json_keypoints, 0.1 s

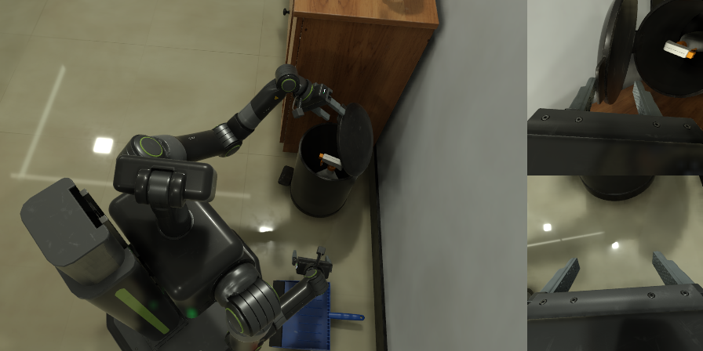R 430 -165 137, 47 45 -76, 65 -75 -4, 110. L 678 75 556, 50 -60 -63, -29 56 -77, 55. Camera -46 -358 1649, 33 33 -89, 76 -65 4
{"right": {"points": [373.8, -218.6, 228.9, 387.3, -116.0, 140.0, 472.4, -214.1, 134.7]}, "left": {"points": [618.6, 146.9, 631.4, 667.4, 96.2, 527.2, 689.5, 53.9, 585.2]}}

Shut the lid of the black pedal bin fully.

{"right": {"points": [373.7, -218.5, 228.8, 387.3, -116.0, 139.8, 472.4, -214.1, 134.7]}, "left": {"points": [599.3, 181.7, 598.0, 650.3, 128.3, 496.2, 671.7, 88.0, 555.8]}}
